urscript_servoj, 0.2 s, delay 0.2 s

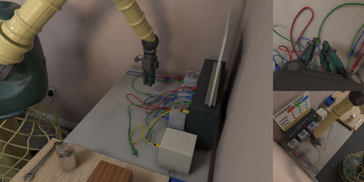R joints 137 7 16 105 -28 -37 78, 733 -135 92, 1 0 -100, 73 68 0, 20. Torso joints 637. Base. Camera 401 -1113 709, 21 81 -55, 97 -26 0
servoj([2.3859, 0.1285, 0.2853, 1.8338, -0.4964, -0.6435, 1.3563])
rq_move(210)
set_torso([0.637])
set_base([0.000, 0.000, 0.0000])

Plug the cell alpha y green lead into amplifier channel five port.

servoj([2.3226, 0.1187, 0.2924, 1.8668, -0.5771, -0.5634, 1.2939])
